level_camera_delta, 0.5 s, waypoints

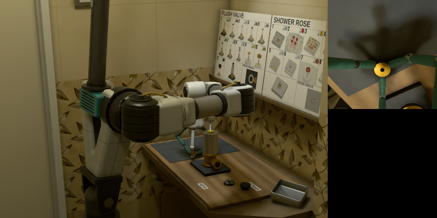R 110 730 1780, 0 100 0, 79 0 -62, 27, tips 0 -20 167, 17 10 167, -17 10 167. Camera 727, -1 27 96, 100 2 0

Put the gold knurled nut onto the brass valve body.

R508421481500500500485t500504497i494496497m506496497
